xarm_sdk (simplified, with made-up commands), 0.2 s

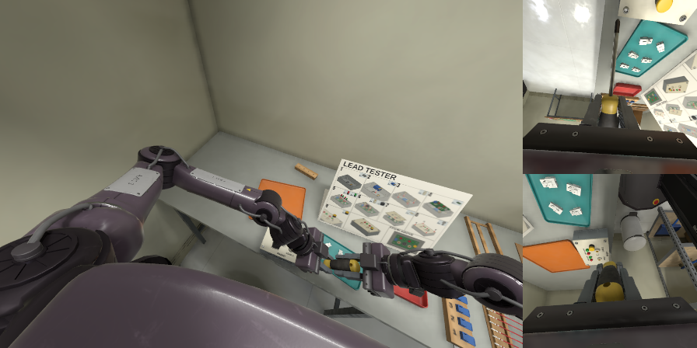R 312 -147 203, 0 65 -76, -100 1 0, 33. L 313 -120 177, 0 -71 -70, 100 0 0, 26. Base. Head 20 50. Camera 127 25 756, 60 22 -77, 34 -94 0
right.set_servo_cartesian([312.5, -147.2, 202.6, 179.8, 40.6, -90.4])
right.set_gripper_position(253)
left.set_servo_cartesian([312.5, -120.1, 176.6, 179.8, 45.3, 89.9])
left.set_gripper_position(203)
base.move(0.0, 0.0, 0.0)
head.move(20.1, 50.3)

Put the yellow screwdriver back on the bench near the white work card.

right.set_servo_cartesian([312.3, -147.6, 202.9, 179.8, 40.6, -90.5])
right.set_gripper_position(369)
left.set_servo_cartesian([312.5, -120.1, 176.8, 179.7, 45.4, 89.9])
left.set_gripper_position(124)
base.move(0.0, 0.1, 0.0)
